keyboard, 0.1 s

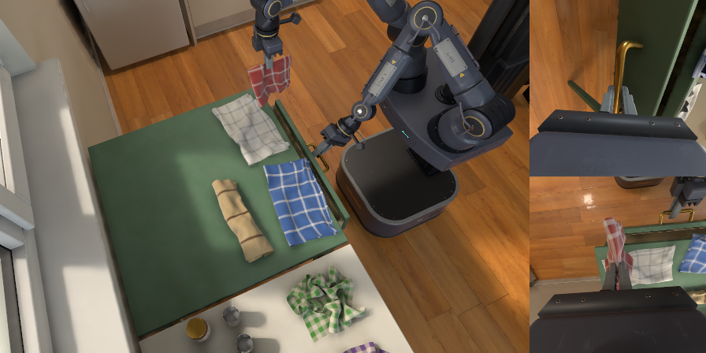R -14 879 884, 0 100 0, 41 0 -91, 4. L 153 1151 714, -64 71 -28, -65 -70 -29, 12. Base. Camera 1867, -3 88 48, 100 3 0

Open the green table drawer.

L> d9 w4 x12
